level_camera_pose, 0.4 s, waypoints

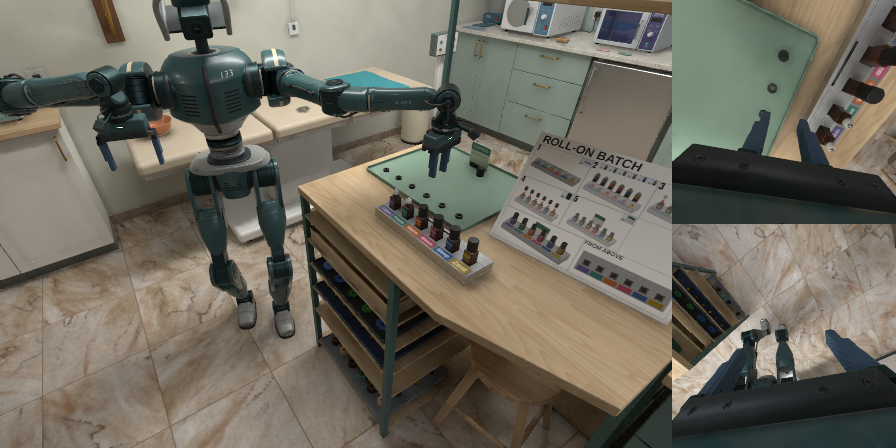R -545 454 911, 0 100 0, -97 0 -22, 110. L 272 546 977, 0 100 1, -77 0 -64, 38. Base. Camera 685, -2 60 80, 100 4 0
R364613478500600500403500478110 L568636494500600501423500436038 B500500500

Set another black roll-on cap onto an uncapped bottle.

L568636494500600500423500436038 B437541500
